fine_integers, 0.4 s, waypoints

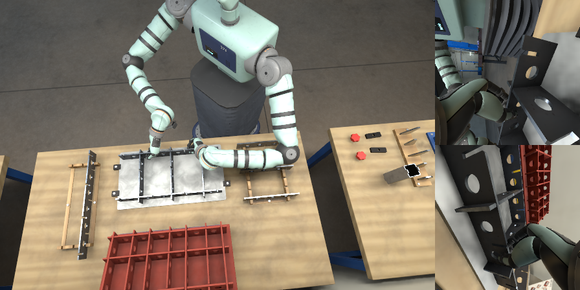R 560 6 56, 42 -39 -82, 68 73 0, 3, tips 12 31 104, 18 47 106, 2 47 105. L 426 129 57, 41 -39 -82, 68 73 0, 3, tips 12 -31 105, 18 -47 106, 4 -47 106. Base. Camera 621 462 1069, -27 -24 -93, -67 74 0
56020,586,5614,9387,23796,-2966,316,1223,3132,10428,1766,4693,10608,248,4723,10545,42630,12941,5697,9439,23878,-2969,321,1234,-3095,10484,1849,-4673,10564,408,-4680,10641,0,0,0

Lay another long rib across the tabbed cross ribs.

56661,-323,10213,8763,24014,-2801,1675,1216,2465,10413,1773,5507,10507,296,5411,10538,42969,11267,10222,8804,24087,-2798,1860,1240,-2230,10477,1840,-5449,10555,407,-5456,10569,-6,10,-1
